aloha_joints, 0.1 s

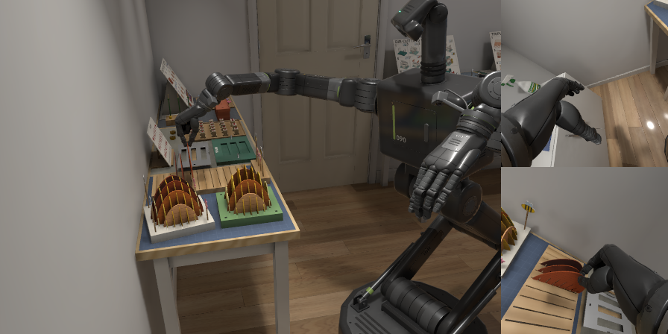R joints 106 71 -90 84 63 -64 44, 596 -517 154, 10 -5 -99, 90 -43 11, 0, tips 15 39 124, 17 51 125, 7 45 63, -10 42 56, -22 42 51. L joints 107 81 -65 134 85 -91 53, 384 300 230, 0 0 -100, -100 0 0, 96, tips 15 12 123, 21 -106 124, 4 -106 125, -13 -107 122, -28 -104 102. Torso joints 191. Base. Camera 1027 755 629, -43 -81 -40, -87 49 -5
[1.872, 1.409, -1.130, 2.344, 1.482, -1.591, 0.918, 1.00, 0.015, 0.012, 0.123, 0.021, -0.106, 0.124, 0.004, -0.106, 0.125, -0.013, -0.107, 0.122, -0.028, -0.104, 0.102, 1.845, 1.232, -1.567, 1.462, 1.099, -1.116, 0.767, 0.00, 0.015, 0.039, 0.124, 0.017, 0.051, 0.125, 0.007, 0.045, 0.063, -0.010, 0.042, 0.056, -0.022, 0.042, 0.051, 0.191, 0.000, 0.000, 0.000]

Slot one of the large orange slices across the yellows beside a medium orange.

[1.872, 1.408, -1.130, 2.344, 1.482, -1.591, 0.918, 1.00, 0.015, 0.012, 0.123, 0.021, -0.106, 0.124, 0.004, -0.106, 0.125, -0.013, -0.107, 0.122, -0.028, -0.104, 0.102, 1.845, 1.232, -1.568, 1.463, 1.097, -1.115, 0.768, 0.00, 0.017, 0.051, 0.120, 0.019, 0.039, 0.121, 0.007, 0.044, 0.063, -0.011, 0.044, 0.055, -0.022, 0.042, 0.051, 0.191, 0.000, 0.000, 0.000]
